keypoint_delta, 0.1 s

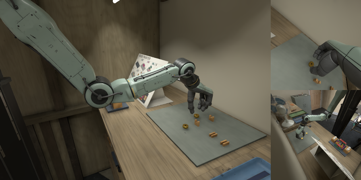R 282 387 679, -1 100 0, 90 1 45, 40, tips 20 26 149, 31 86 150, 8 86 150, -13 48 80. Base. Camera 1277, -2 37 93, 100 7 0

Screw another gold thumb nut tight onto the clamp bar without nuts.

R499507502499500497507499501t499500500i500500500m500500500r500500500 B500500500
